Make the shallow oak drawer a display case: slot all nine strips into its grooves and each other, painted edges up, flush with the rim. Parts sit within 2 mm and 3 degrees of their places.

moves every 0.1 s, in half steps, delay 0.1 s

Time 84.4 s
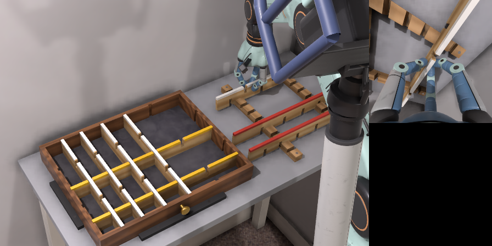C544 R557774579500600500446500584005t500485647i508505646m495505646e577671504

Rt500529481i470482472m529481471
R498498499m530481471
R498490499
R499478502m529481472
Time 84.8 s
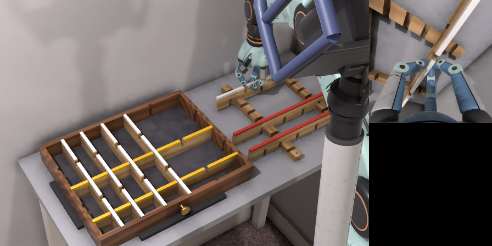C544 R557774578500600500446500584002t500487646i506504645m496504645e577671504

R499464502
R500454500
R500446500
R499442498
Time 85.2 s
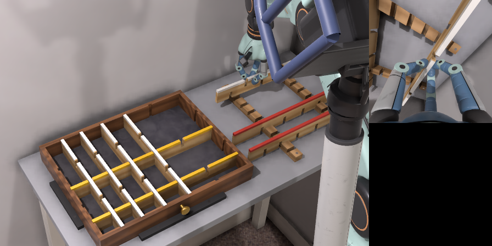C544 R557766579500600500446500584002t500487646i506504645m496504645e578666501

R492460485500492500500
R483476470500482500500
R476484454500472500500
R467486439500464500500
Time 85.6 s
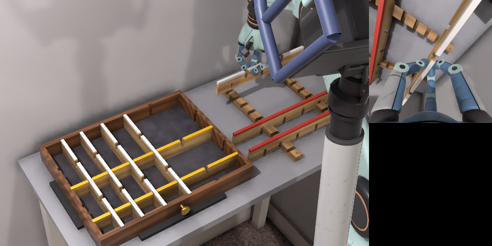C544 R554758574500600500438499579002t500487646i506504645m496504645e577660496

R455486423500452500500
R446488412500444500500
R443490407500442500500
R444494410500442500500
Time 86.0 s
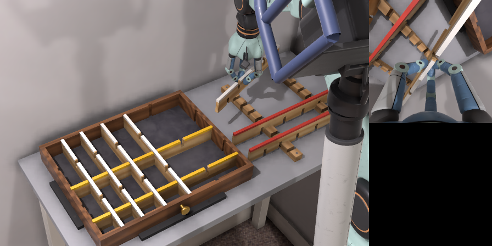C544 R545755559499600501416499555002t500487646i506504645m496504645e575652487

R442496411500442500500
R439500412500442500500
R439502412500442500500
R439506414500442500500
